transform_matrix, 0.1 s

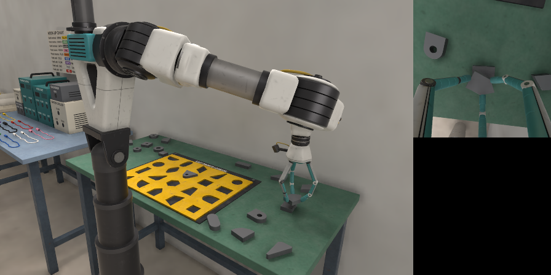R 503 -377 52, 1 0 -100, 96 -27 1, 44, tips 0 -34 198, 21 14 198, -22 14 198. Base. Camera -358 -816 572, 66 68 -31, 72 -69 0
matrix: 0.269 0.963 0.006 0.503 0.963 -0.269 -0.002 -0.377 -0.001 0.006 -1.000 0.052; gripper: 0.044; thumb: 0.000 -0.034 0.198; index: 0.021 0.014 0.198; middle: -0.022 0.014 0.198
base: 0.000 0.000 0.000

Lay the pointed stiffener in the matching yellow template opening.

matrix: 0.214 0.977 -0.001 0.459 0.977 -0.214 0.000 -0.309 0.000 -0.001 -1.000 0.054; gripper: 0.030; thumb: 0.000 -0.001 0.188; index: -0.020 -0.012 0.178; middle: 0.020 -0.012 0.178
